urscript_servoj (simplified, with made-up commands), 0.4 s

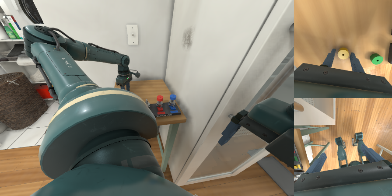R joints 111 5 -77 105 -66 98 -76, 283 56 167, 0 0 -100, 0 -100 0, 110. L joints 45 125 -70 98 110 -69 -73, 177 646 22, -3 4 -100, -74 -68 -1, 46. Torso joints 255. Base. Head 65 36. Camera 66 79 379, 34 73 -59, 90 -43 0
right: servoj([1.9329, 0.0818, -1.3419, 1.8317, -1.1506, 1.7117, -1.3193])
right: rq_move(0)
left: servoj([0.7831, 2.1853, -1.2278, 1.7115, 1.9162, -1.2082, -1.2801])
left: rq_move(149)
set_torso([0.255])
set_base([0.000, 0.000, 0.0000])
set_head([1.1301, 0.6303])

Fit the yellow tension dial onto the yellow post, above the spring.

left: servoj([0.8133, 2.1775, -1.2598, 1.6843, 1.9605, -1.2068, -1.3267])
set_head([1.1291, 0.6301])
